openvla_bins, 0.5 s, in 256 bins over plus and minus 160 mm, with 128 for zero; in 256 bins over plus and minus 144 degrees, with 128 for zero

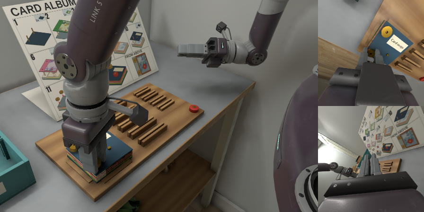R 67 -164 748, -99 -1 -11, -11 14 98, 8. L -128 108 503, -7 81 59, 33 -54 78, 22. Base. Camera 450, 7 -81 -59

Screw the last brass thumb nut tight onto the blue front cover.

128 128 128 128 128 128 24 128 128 128 124 174 161 34 128 128 128
